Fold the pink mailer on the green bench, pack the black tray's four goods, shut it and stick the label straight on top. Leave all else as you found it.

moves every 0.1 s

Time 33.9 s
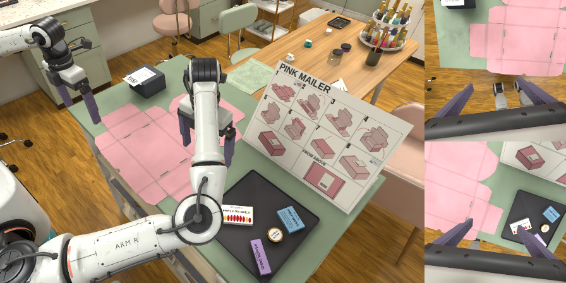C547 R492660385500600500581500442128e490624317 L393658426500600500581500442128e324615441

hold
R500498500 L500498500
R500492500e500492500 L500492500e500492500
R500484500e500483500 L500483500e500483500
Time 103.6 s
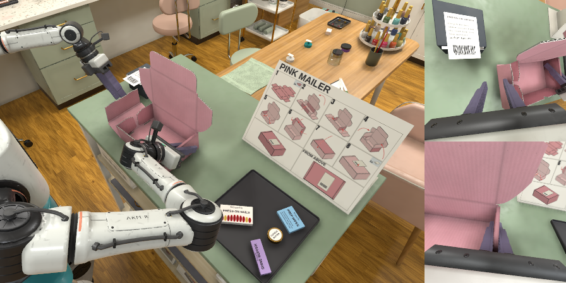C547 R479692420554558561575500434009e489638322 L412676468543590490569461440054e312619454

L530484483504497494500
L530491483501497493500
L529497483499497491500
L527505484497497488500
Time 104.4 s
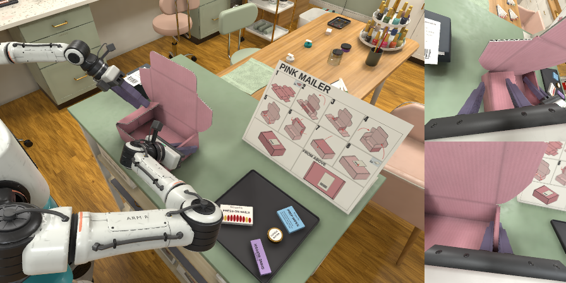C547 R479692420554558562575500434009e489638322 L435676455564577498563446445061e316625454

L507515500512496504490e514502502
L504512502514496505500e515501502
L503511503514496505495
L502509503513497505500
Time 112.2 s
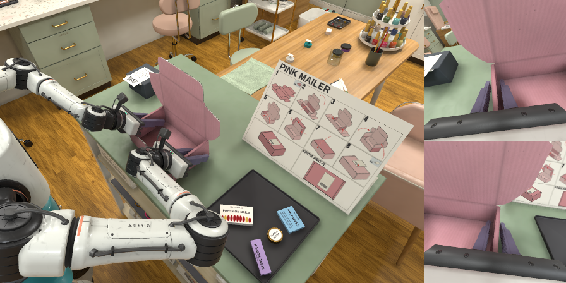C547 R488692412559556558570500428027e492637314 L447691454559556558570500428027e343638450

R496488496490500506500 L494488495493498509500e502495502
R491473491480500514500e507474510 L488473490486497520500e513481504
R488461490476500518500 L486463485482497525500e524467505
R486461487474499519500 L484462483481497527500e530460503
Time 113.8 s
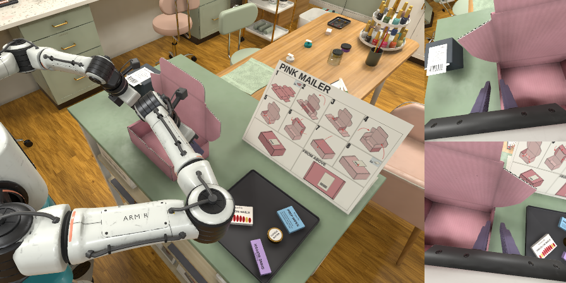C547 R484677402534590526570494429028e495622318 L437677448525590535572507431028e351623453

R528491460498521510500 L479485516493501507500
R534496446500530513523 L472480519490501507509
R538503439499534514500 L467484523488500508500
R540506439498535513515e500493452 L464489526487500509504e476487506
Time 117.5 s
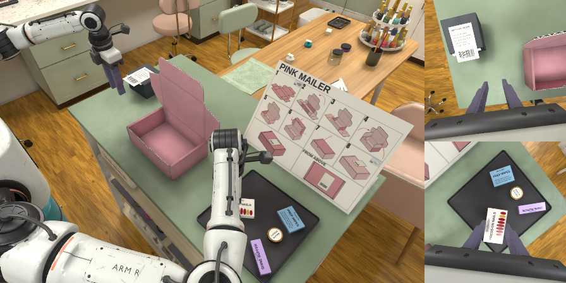C547 R513684358514599499491500400053e496621284 L411666466503600503570500428041e336615456

R500481500
R500494500
hold
hold
R476492512500498500500
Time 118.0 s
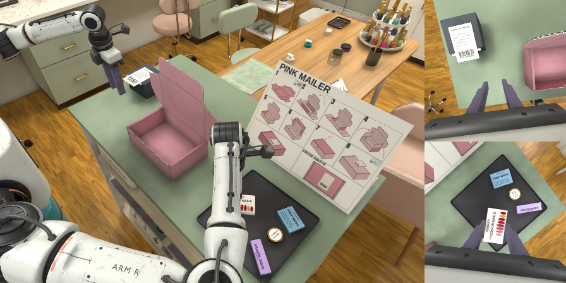C547 R513681358514599499491500400053e496619284 L411666466503600503570500428041e336615456

R452485524500495500500
R445483531499493500500
R448485534499491501500
R454489540500488501500e501499549
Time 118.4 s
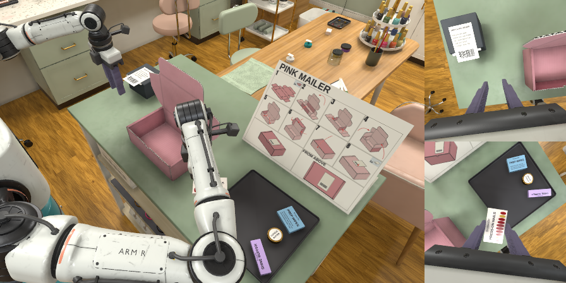C547 R492674370514599499501499400053e498620298 L411666466503600503570500428041e336615456

R459493547500486501500e498498552
R464496553500483501500
R468498557501480501500
R470498559501479501500
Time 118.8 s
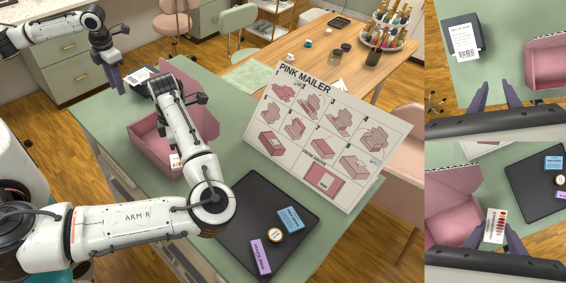C547 R475672392512599502526499403053e494620322 L411666466503600503570500428041e336615456

R470498559501479500500
R470498559502479499500
R471499558502479499500e474491545
R477503547502479500500
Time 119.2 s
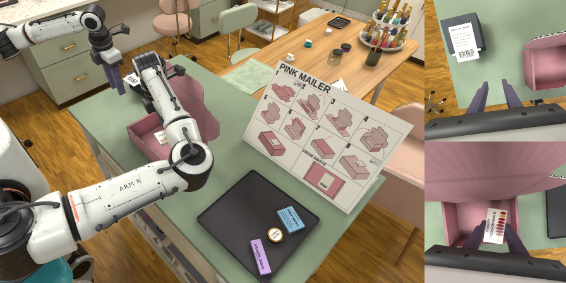C547 R461671417511599506555499416053e483618346 L411666466503600504570500428041e336615456

R484510534502480500500
R493526518502488500500
R499541505
R501545500501499500500
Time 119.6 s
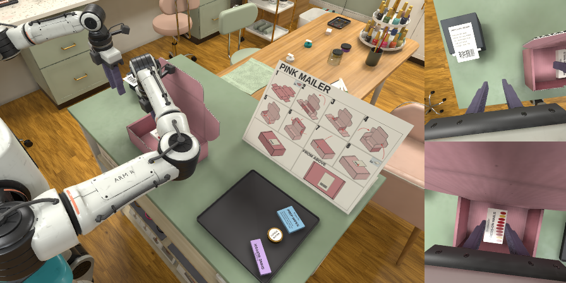C547 R457682427510599509569500428053e478622351 L411666466503600503570500428041e336615456

R501541499
R500530500
R500519500500500500510
R500509500500500500508
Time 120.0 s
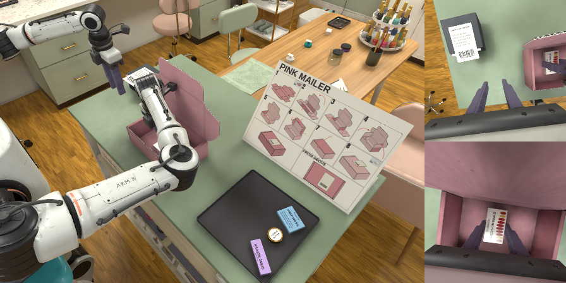C547 R457695427510599509570500428053e477629350 L411666466503600503570500428041e336615456

hold
hold
hold
hold
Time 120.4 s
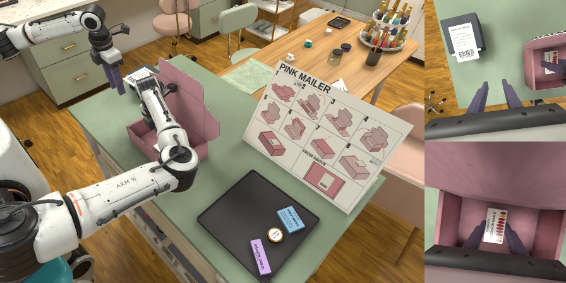C547 R457696427510599509570500428054e477629350 L411666466503600503570500428041e336615456

hold
hold
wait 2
R500476500e503485502
R501452499
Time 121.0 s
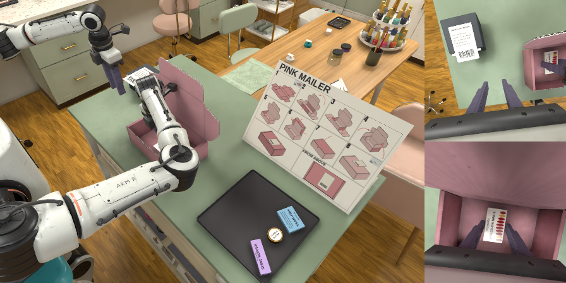C547 R457693426510599509570500428061e478627350 L411666466503600503570500428041e336615456

R504446495500501500500
R509455486500503500500
R522472468500506500500
R533489450499509501503e530496455
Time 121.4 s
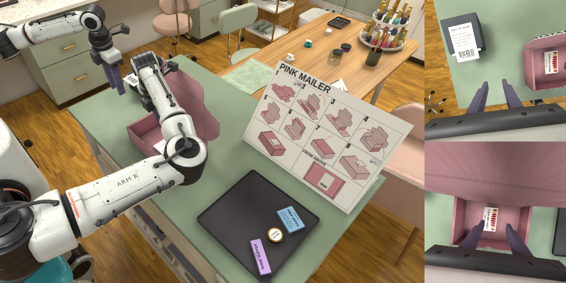C547 R462673420510599510566500425061e484619345 L411666467503600503570500428041e336615456

R541498443499513502500
R546500443499517502500
R550501447499522503500
R554501453498527503500
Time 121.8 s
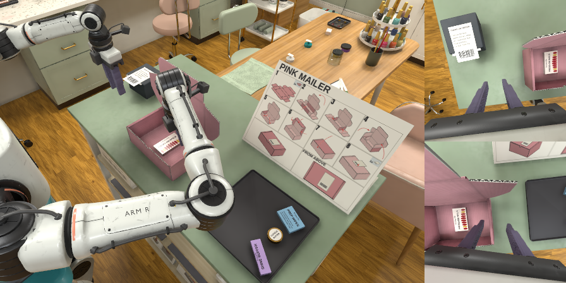C547 R482672396509599507546502411064e495620320 L411666466503600503570500428041e336615456

R559501458498532502500
R562501461498537502500e505495466
R564500462498539501500e503494473
R564500463498539500500e502494481
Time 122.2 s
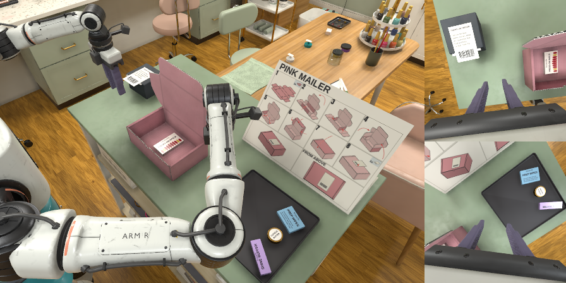C547 R505673381508600501501501400064e498618305 L411666466503600503570500428041e335615456

R564500464498539500500
R565500465498539499503
R565500464498539497500
R561501465498539497500
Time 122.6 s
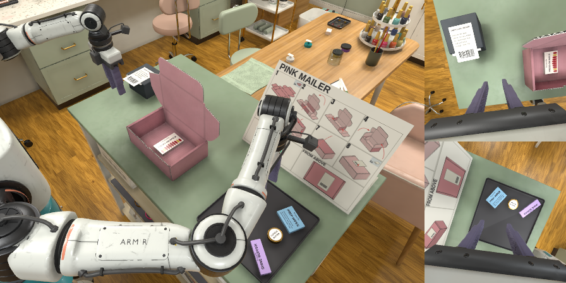C547 R537673363506600493439498421064e498617302 L411666466503600503570500428041e336615456

R548508473498540496500
R533515482497538495503
R517512491498523496500e500499510
R505504498499508498500
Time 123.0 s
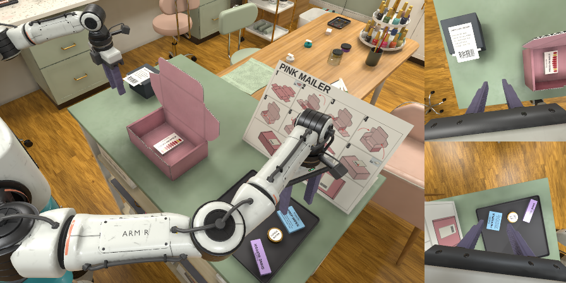C547 R552677354504599487408499461067e498616308 L411666467503600503570500428041e336615456

R500500501
hold
hold
hold
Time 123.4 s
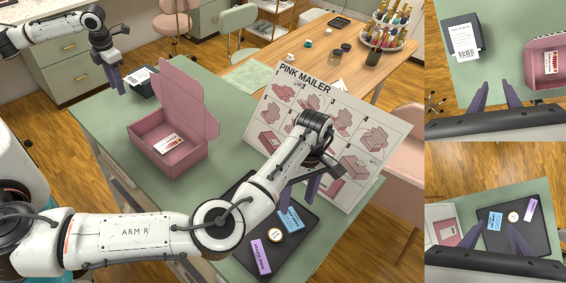C547 R552677354505599487407500462067e498616308 L411666466503600503570500428041e336615456

hold
R501516501
R501532502
R501537501500501500500
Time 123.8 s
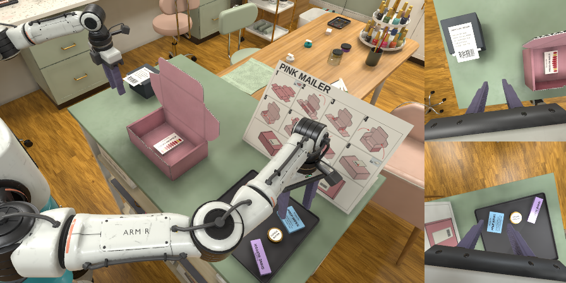C547 R552686355505599487407500462067e497619309 L411666466503600503570500428041e336615456

R501533500
R500525500
R500516501
R500508501
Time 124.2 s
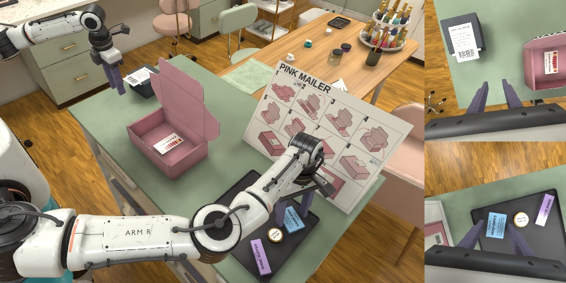C547 R552695355505599487407500463067e497624310 L411666466503600503570500428041e336615456

hold
hold
R500499499500500500467
hold
R500500500
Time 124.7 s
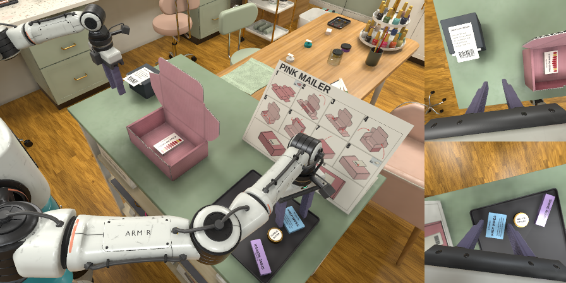C547 R552696354505599487407500463067e497624309 L411666466503600503570500428041e336615456

hold
hold
hold
R500498500
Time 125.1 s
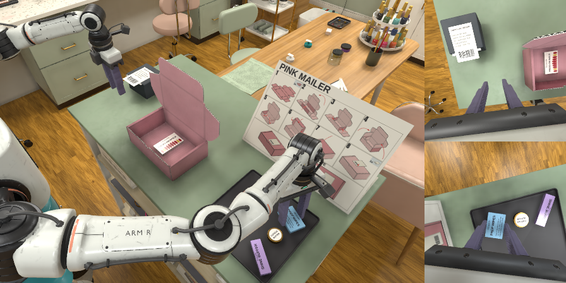C547 R552696355505599487407500463048e496624310 L411666466503600503570500428041e336615456

R500486500
R500472500
R500465500
R500468500
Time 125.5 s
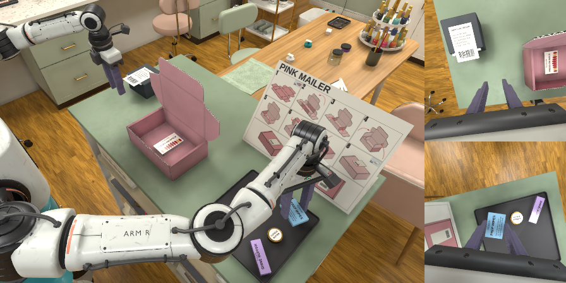C547 R552684355505599487407500463048e497620308 L411666466503600503570500428041e336615456

R500481500
R500494500
hold
R500500500
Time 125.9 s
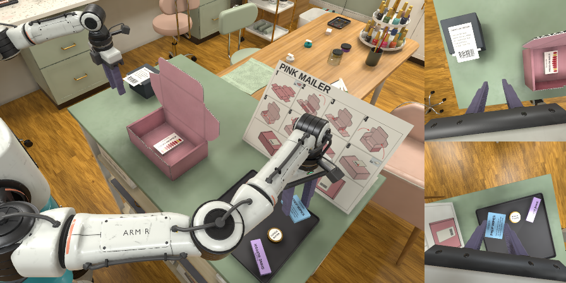C547 R552681355505599487407500463048e497618309 L411666466503600503570500428041e336615456

R497498500500499500500
R479491501500494500500e501497478
R460484500501488501500
R450482504501482502500
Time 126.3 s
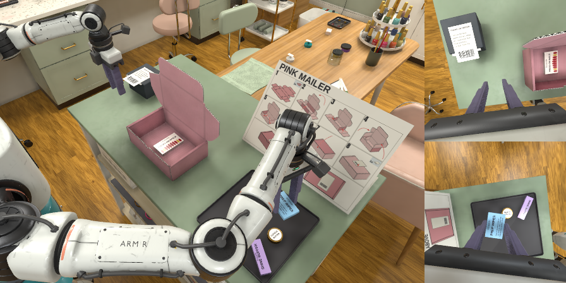C547 R544677355507599488411501454048e498618300 L411666466503600503570500428041e336615456

R446485513501476504500
R446491524501469504500
R448496533501463504500
R449500539501460503500e501500518
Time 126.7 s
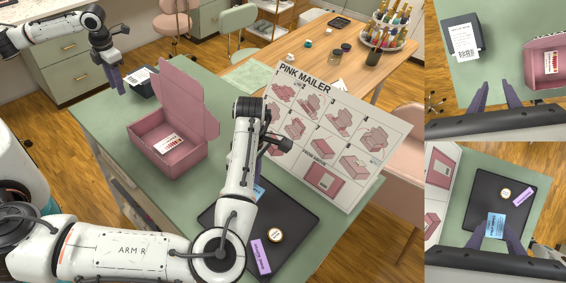C547 R518672366508600494446499416048e498618297 L411666466503600503570500428041e336615456

R450501541502459502500
R451500542502459501500
R451500541502460500500
R451500540501460499500
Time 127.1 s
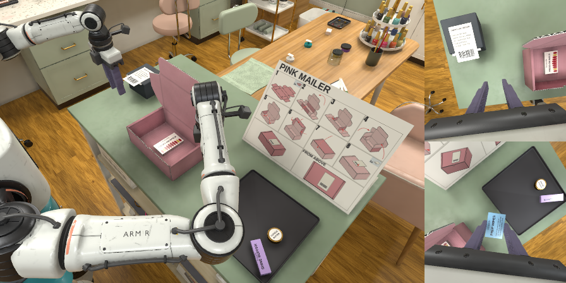C547 R496673384509600501505501400048e498619308 L411666466503600503570500428041e336615456

R452500540501460499500
R456499544501462498500e492499539
R462498549501466498500e489495543
R471499552501472498500e485494546
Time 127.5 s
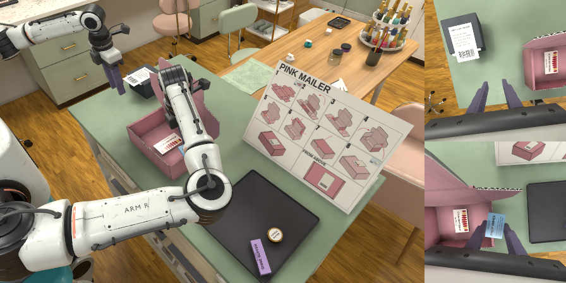C547 R478672403510599507557500418048e494619325 L411666466503600504570500428041e336615456

R481502554501479498500
R490513543501487498500
R497532521501494499500
R501544505
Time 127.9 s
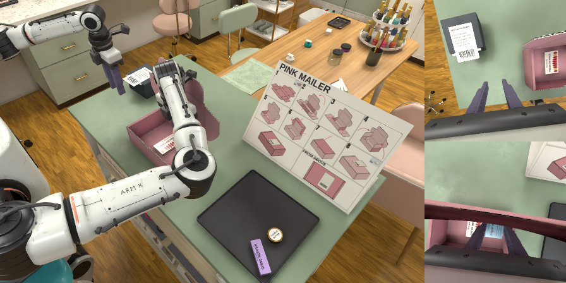C547 R474681418510599509570499429048e487620340 L411666467503600503570500428041e336615456

R501546499
R501537499
R501526499
R500514499501500500510
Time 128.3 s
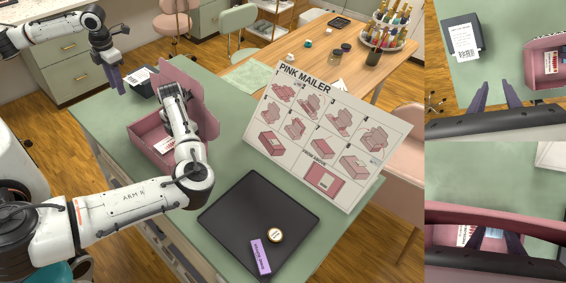C547 R474696418510599509570500428048e485629339 L411666466503600503570500428041e336615456

R500505500501500500509
hold
hold
hold
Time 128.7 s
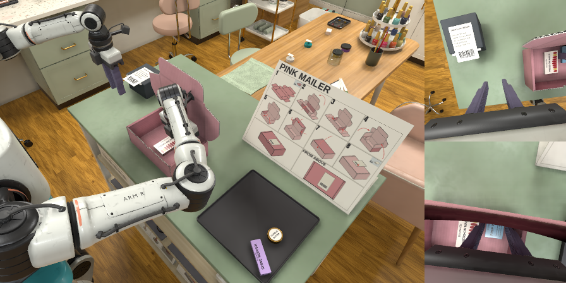C547 R474696418510599510570500428057e486629338 L411666466503600503570500428041e336615456

hold
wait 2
R500478500e503487501
R500455499e505476502
R501447496500503500500
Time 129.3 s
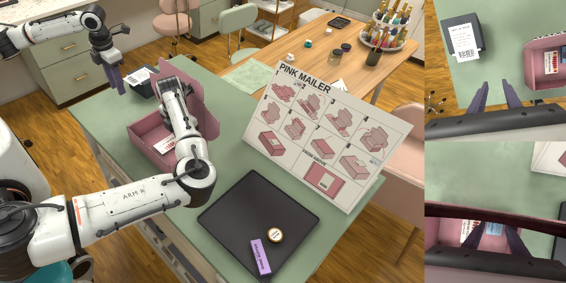C547 R474686418510599510570500428057e487624338 L411666466503600503570500428041e336615456

R503455488499507501497
R510471469499518503500
R516487449499530504500
R519497437499537504497
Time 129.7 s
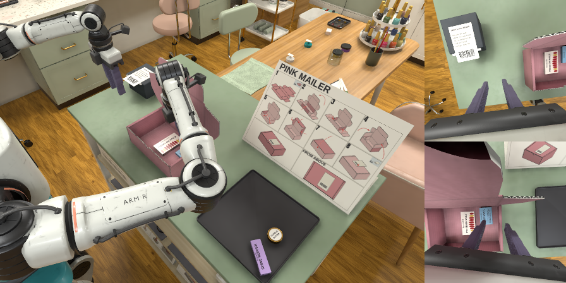C547 R478673405510599507548502412054e492620329 L411666467503600503570500428041e335615456

R520500434499539503494e516501444
R522501434498540503500
R524501435498541503500
R528502437498541502500
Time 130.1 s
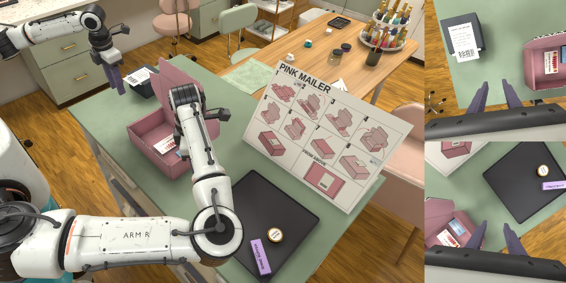C547 R487672380508600502498502400048e498620304 L411666466503600503570500428041e335615456

R533503440497540501500
R538505443497540501500
R542505446497540500497
R545505448497539499500
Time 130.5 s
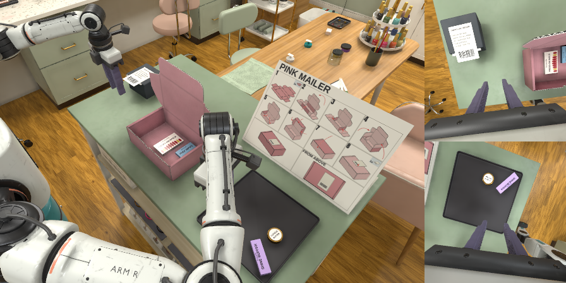C547 R505674352505600494435499424048e496619282 L411666466503600503570500428041e335615456

R547505450497539498500e492490470
R548506450497539496500
R544505453497536496500
R527503471498522497500
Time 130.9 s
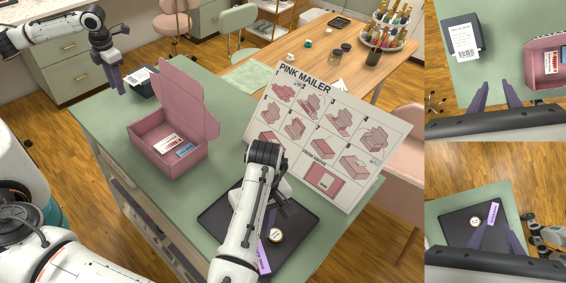C547 R525677330503599487404499473045e492616270 L411666466503600503570500428041e336615456

R510501490499508498500
R501500500
hold
hold
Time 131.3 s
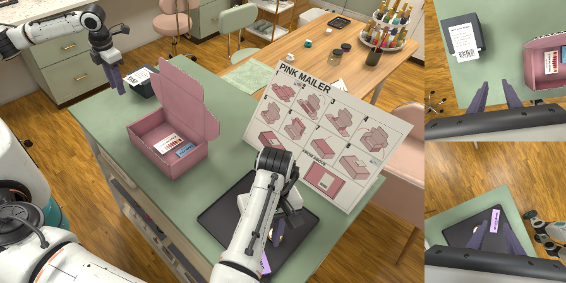C547 R527677328503599486402500480045e492616270 L411666466503600503570500428041e336615456

hold
R501516501500499501504
R502532501
R502537500500499500500
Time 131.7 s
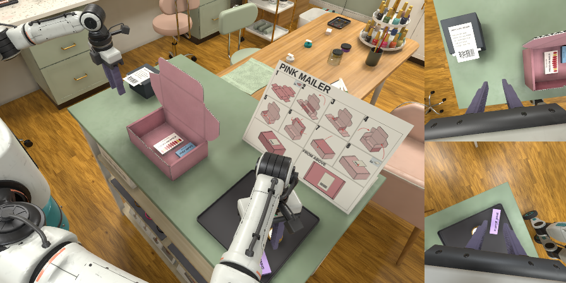C547 R528684328502599486402499479045e492617270 L411666466503600503570500428041e336615456

R501533500
R500524500
R500516500
R500509500
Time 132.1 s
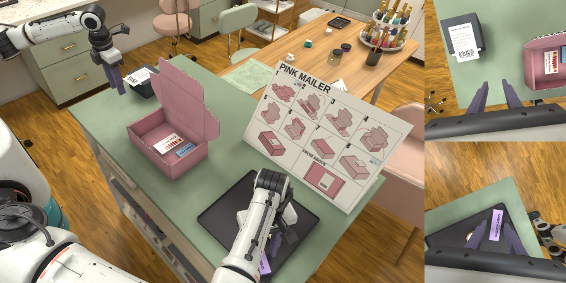C547 R528695328503599486402500479049e492620271 L411666466503600503570500428041e336615456

hold
hold
R500499500500500500464
hold
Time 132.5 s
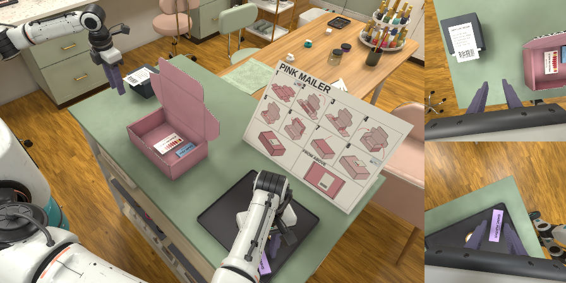C547 R528696328503599486402500478049e492620271 L411666466503600503570500428041e336615456

hold
hold
hold
hold
R500498500
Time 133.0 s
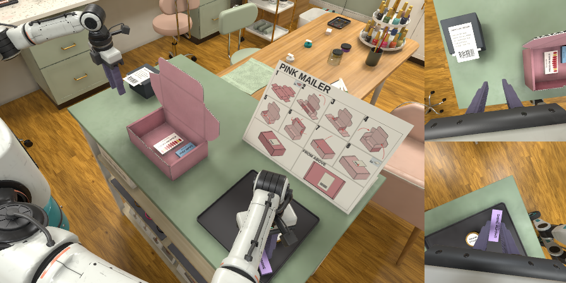C547 R528695328503599486402500478027e492620271 L411666466503600503570500428041e336615456

R500486500
R500472500
R500466500
R500468500
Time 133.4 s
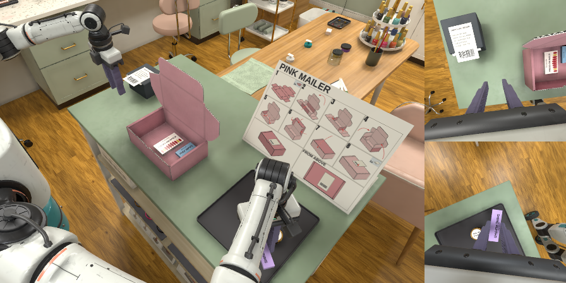C547 R528684328503599487402500478027e492618270 L411666466503600503570500428041e336615456

R500481500
R500494500
R500500500
hold
R498499503500498500500
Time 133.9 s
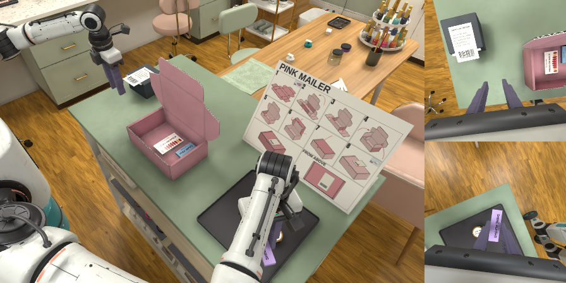C547 R528681328503599486402500478027e492617270 L411666466503600503570500428041e336615456

R484494521501488501500
R470488541502477502500e508500521
R463486551501473502500e510501529
R462486552502472503500
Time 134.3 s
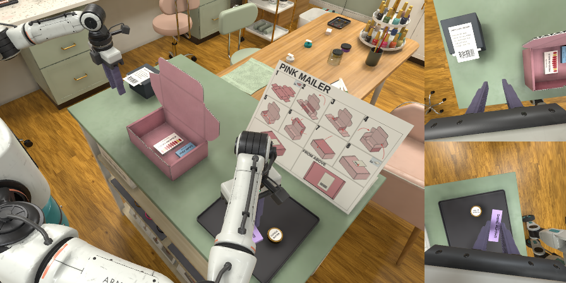C547 R517676343505599489412499452027e495617278 L411666466503600503570500428041e336615456

R462486550502472503500
R462485551502472502500
R462486551502472501500e506498543
R462488551502472501500e504490543
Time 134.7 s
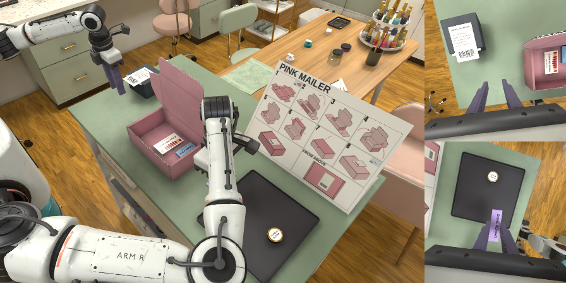C547 R500670365506600494441498420027e498618296 L411666466503600504570500428041e336615456

R462490551502472501500e501489545
R462492551502471501500e497487548
R462496551502471500500e494489547
R462499552502472499500e490492549
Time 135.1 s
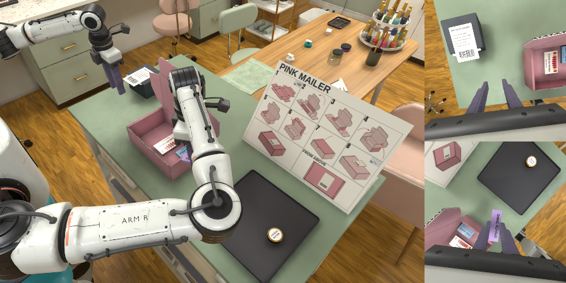C547 R483667387507600498481500402027e497613317 L411666466503600504570500428041e336615456

R462502552502472499500
R462503552502471499500
R462505551502471499500
R462506552501471498500
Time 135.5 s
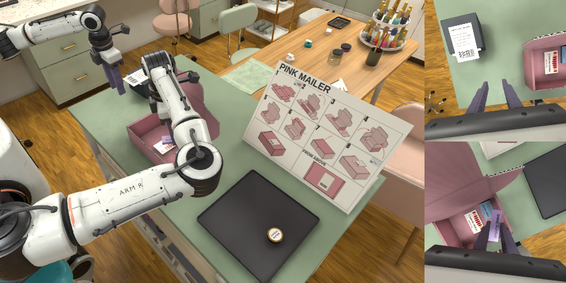C547 R466668410508600503524501403027e488613339 L411666466503600504570500428041e336615456

R462506552501471497500
R463507551502472497500e467497541
R467510546502475498500e467499535
R473517538502480498500e470505528
